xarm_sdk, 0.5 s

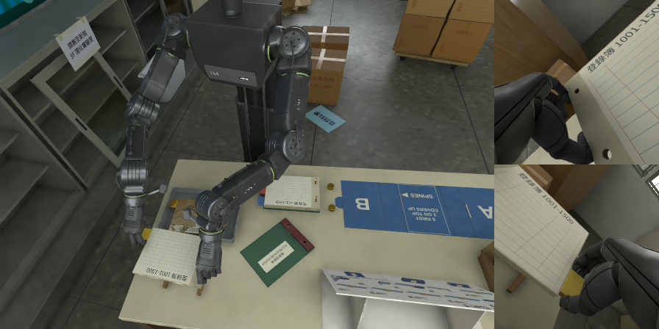R 674 -49 941, -1 0 -100, 98 19 -1, 31, tips 11 16 104, 19 60 105, 4 60 105, -9 36 47, -18 35 43. L 691 174 925, 0 0 -100, -98 -20 0, 28, tips 12 -12 90, 13 -68 91, 5 -36 62, -8 -34 56, -18 -33 50. Base. Camera 897 453 1720, -56 -32 -76, -40 91 -8
right.set_servo_cartesian([673.9, -48.6, 941.4, -179.6, 0.0, 101.2])
right.set_gripper_position(325)
right.move_thumb(11.4, 16.2, 104.4)
right.move_index(19.0, 59.7, 105.2)
right.move_middle(4.3, 59.7, 104.9)
right.move_ring(-8.8, 35.8, 46.9)
right.move_little(-18.3, 35.0, 43.1)
left.set_servo_cartesian([690.7, 174.1, 924.8, 179.8, 0.1, -78.6])
left.set_gripper_position(292)
left.move_thumb(12.5, -11.8, 90.4)
left.move_index(12.9, -67.6, 91.4)
left.move_middle(5.1, -36.5, 62.1)
left.move_ring(-8.2, -34.3, 55.5)
left.move_little(-18.1, -32.7, 50.2)
base.move(0.0, 0.0, 0.0)

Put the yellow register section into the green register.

right.set_servo_cartesian([672.6, -45.1, 995.3, -179.6, -0.2, 101.4])
right.set_gripper_position(167)
right.move_thumb(18.5, 41.3, 97.3)
right.move_index(19.0, 49.7, 103.2)
right.move_middle(4.3, 50.7, 101.9)
right.move_ring(-9.0, 36.0, 46.5)
right.move_little(-17.7, 34.2, 43.8)
left.set_servo_cartesian([690.4, 171.5, 979.2, 180.0, 0.0, -78.6])
left.set_gripper_position(299)
left.move_thumb(19.3, -10.4, 89.5)
left.move_index(12.8, -66.0, 90.6)
left.move_middle(5.1, -36.5, 62.2)
left.move_ring(-8.2, -34.4, 55.5)
left.move_little(-18.0, -32.7, 50.2)
base.move(-0.1, 0.1, 0.0)
